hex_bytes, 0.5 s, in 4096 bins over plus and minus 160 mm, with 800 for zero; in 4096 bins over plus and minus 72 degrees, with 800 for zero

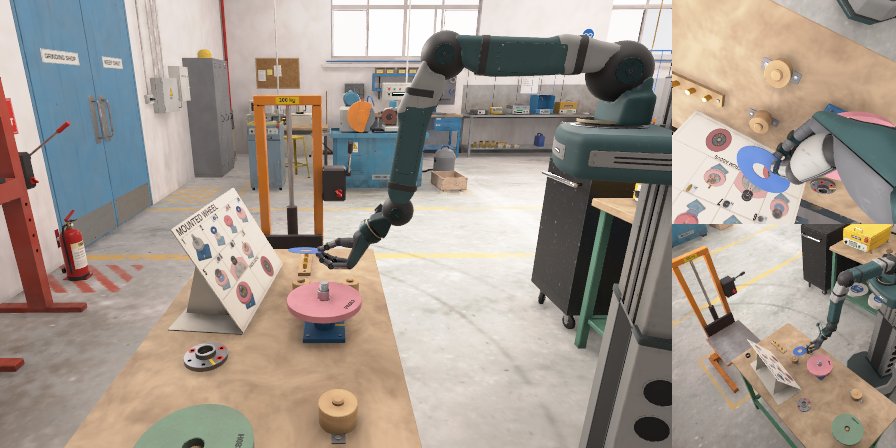R -37 419 1043, -95 9 30, 5 99 -14, 0, tips 16 40 124, 22 52 125, 4 50 125. Base. Camera 572, 0 31 95, 100 0 0

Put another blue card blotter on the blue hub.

4037934A67DE70C7EEFFF800800800800800800800800800800800800
